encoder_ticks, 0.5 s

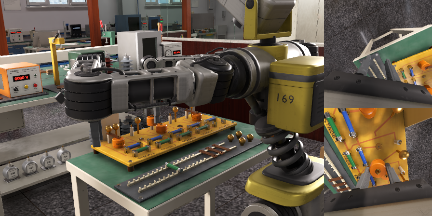R joints 83 1 -84 63 82 -93 -27, 500 32 101, -1 -1 -100, 100 -4 -1, 43. L joints 109 85 -105 120 -85 92 -94, 340 367 150, -1 -3 -100, 78 -62 1, 40. Torso joints 389. Base. Camera -460 820 483, 73 -63 -27, -66 -75 -3
2998,2064,1089,2767,2982,994,1745,43,3287,3020,855,3411,1079,3098,979,40,389,0,0,2048

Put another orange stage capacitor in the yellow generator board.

2974,1929,1080,2566,2952,1038,1687,33,3277,3094,876,3364,1044,3126,792,40,389,0,0,2048
